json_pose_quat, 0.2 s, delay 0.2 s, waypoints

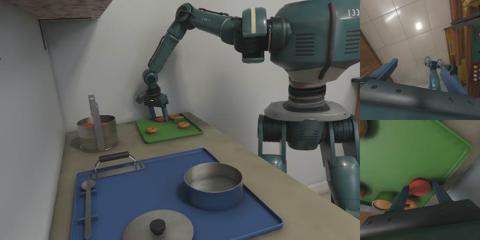R -138 -626 19, -20 8 -98, -38 -93 0, 62. L 380 374 241, 0 0 -100, 0 -100 0, 110. Base. Camera 1015 -265 388, -93 -21 -30, -20 98 -7
{"right": {"position": [-0.138, -0.626, 0.019], "rotation": [0.019, -0.975, 0.193, 0.105], "gripper": 0.062}, "left": {"position": [0.380, 0.374, 0.241], "rotation": [0.000, 1.000, 0.000, 0.000], "gripper": 0.110}, "base": [0.000, 0.000, 0.000]}

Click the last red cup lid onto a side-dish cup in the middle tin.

{"right": {"gripper": 0.038}, "left": {"position": [0.380, 0.373, 0.241]}}
